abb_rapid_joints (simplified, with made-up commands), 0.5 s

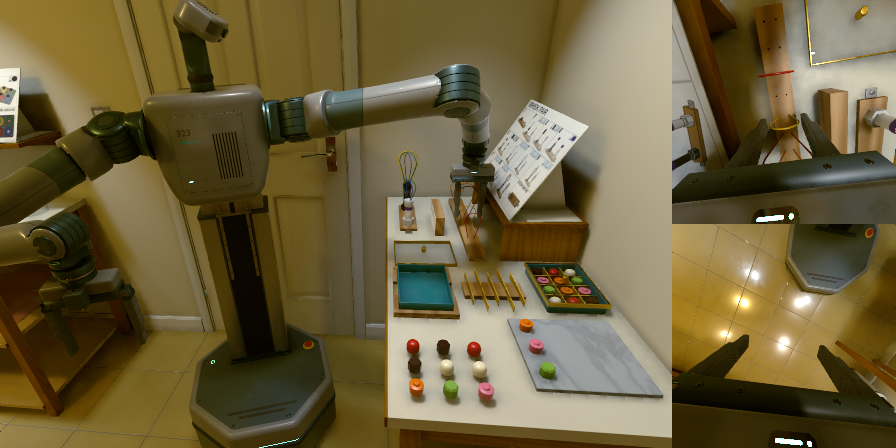R joints 61 50 -68 128 -106 100 -107, 465 -236 78, 0 0 -100, 0 100 0, 128. L joints 110 51 105 99 -99 -58 17, 88 783 68, 0 0 -100, -30 -95 0, 62. Torso joints 730. Base. Camera 1152 160 635, -88 14 -45, 18 98 -6
T_ROB_R: MoveAbsJ [60.6,50.0,-68.5,128.1,-105.7,99.6,-106.8], v10, fine, tool0;
T_ROB_R: g_MoveTo 128.0;
T_ROB_L: MoveAbsJ [110.1,50.8,105.0,99.2,-98.7,-58.3,16.7], v10, fine, tool0;
T_ROB_L: g_MoveTo 62.2;
Set_torso [730.2];
Set_base [0.0,0.0,0.0];

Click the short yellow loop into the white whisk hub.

T_ROB_L: MoveAbsJ [110.0,50.5,105.3,99.4,-98.6,-58.2,16.8], v10, fine, tool0;
T_ROB_L: g_MoveTo 22.2;
